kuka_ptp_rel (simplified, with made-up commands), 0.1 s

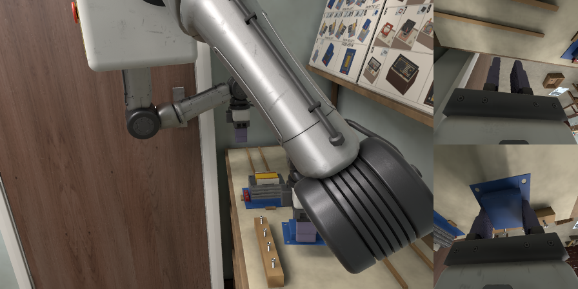R joints 19 45 -70 118 33 -82 94, 279 -190 74, 0 0 -100, -43 -90 0, 52. L joints -7 14 -1 116 15 -108 -11, 343 292 117, 0 0 -100, -31 -95 0, 22. Torso joints 525. Base. Camera -71 -700 489, 29 89 -34, 94 -33 -5

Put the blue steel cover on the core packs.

R: PTP_REL {A1 1.13, A2 -3.51, A3 -0.39, A4 -0.70, A5 -0.13, A6 -2.75, A7 0.35}
R: GRIP(47.1)
